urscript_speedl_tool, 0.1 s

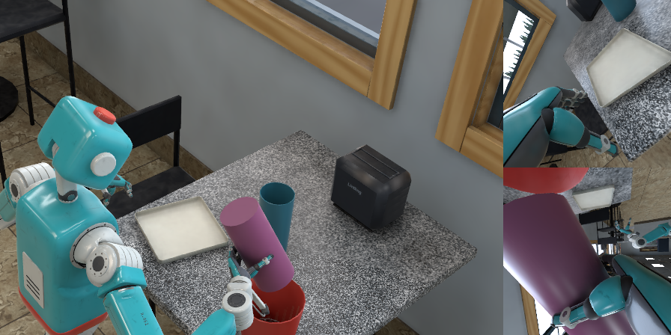R 92 1128 1139, 57 -33 75, -63 41 66, 63, tips 13 -11 80, 13 77 78, 2 77 80, -8 76 77, -19 69 67. L -250 1297 1469, 0 100 0, -75 0 -67, 63, tips 10 8 81, 14 -69 82, 3 -70 83, -8 -70 80, -19 -69 68. Camera 1429, 5 62 78, 100 -7 0

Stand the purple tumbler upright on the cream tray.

speedl(in_tool([0.000, 0.000, 0.000, 0.00, 0.00, 0.00]), a=5) # right
rq_move(0) # right
set_thumb([0.000, 0.000, 0.000]) # right
set_index([0.000, 0.000, 0.000]) # right
set_middle([0.000, 0.000, 0.000]) # right
set_ring([0.000, 0.000, 0.000]) # right
set_little([0.000, 0.000, 0.000]) # right
speedl(in_tool([0.000, 0.000, 0.000, 0.00, 0.00, 0.00]), a=5) # left
rq_move(0) # left
set_thumb([0.000, 0.000, 0.000]) # left
set_index([0.000, 0.000, 0.000]) # left
set_middle([0.000, 0.000, 0.000]) # left
set_ring([0.000, 0.000, 0.000]) # left
set_little([0.000, 0.000, 0.000]) # left
